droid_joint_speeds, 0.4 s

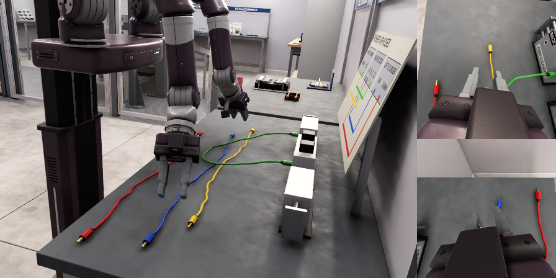R joints 17 46 47 79 67 -39 -10, 430 -437 95, 17 -66 -73, -97 -24 -1, 36. L joints -21 43 54 70 112 -46 -19, 431 204 97, 15 66 -74, 97 -23 0, 36. Torso joints 882. Base. Camera 674 -1047 449, -26 91 -34, 95 30 6

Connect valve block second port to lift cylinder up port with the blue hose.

[0.19, 0.20, -0.14, -0.12, 0.28, -0.02, -0.11, 0.62, -0.02, 0.15, -0.07, -0.06, 0.32, -0.08, 0.09, 0.62, 0.000, 0.000, 0.000, 0.000]
